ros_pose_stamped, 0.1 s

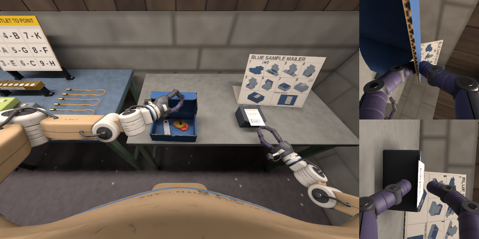R 398 -419 881, 93 34 -12, 13 0 99, 19, tips 0 -18 146, 0 17 147. L 465 -11 1044, 71 -65 -26, 33 -2 94, 0, tips 0 6 144, 0 -8 146. Base. Head 0 54. Camera 90 -2 1411, 58 0 -81, 0 -100 0
right_pose: {position: {x: 0.3984, y: -0.4190, z: 0.8811}, orientation: {x: 0.444, y: 0.604, z: 0.551, w: 0.366}}
right_gripper: {position: 0.0192}
right_thumb: {thumb_x: 0.0000, thumb_y: -0.0184, thumb_z: 0.1459}
right_index: {index_x: 0.0000, index_y: 0.0174, index_z: 0.1466}
left_pose: {position: {x: 0.4649, y: -0.0115, z: 1.0442}, orientation: {x: 0.690, y: 0.394, z: 0.184, w: 0.579}}
left_gripper: {position: 0.0000}
left_thumb: {thumb_x: 0.0000, thumb_y: 0.0059, thumb_z: 0.1443}
left_index: {index_x: 0.0000, index_y: -0.0075, index_z: 0.1462}
base: {forward: 0.0000, left: 0.0000, turn_left: 0.000}
head: {pan: -0.001, tilt: 0.948}

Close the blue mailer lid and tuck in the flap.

right_pose: {position: {x: 0.3979, y: -0.4189, z: 0.8810}, orientation: {x: 0.444, y: 0.604, z: 0.551, w: 0.366}}
right_gripper: {position: 0.0195}
right_thumb: {thumb_x: 0.0000, thumb_y: -0.0186, thumb_z: 0.1459}
right_index: {index_x: 0.0000, index_y: 0.0175, index_z: 0.1463}
left_pose: {position: {x: 0.4650, y: -0.0111, z: 1.0451}, orientation: {x: 0.691, y: 0.396, z: 0.179, w: 0.577}}
left_gripper: {position: 0.0008}
left_thumb: {thumb_x: 0.0000, thumb_y: 0.0089, thumb_z: 0.1433}
left_index: {index_x: 0.0000, index_y: -0.0105, index_z: 0.1462}
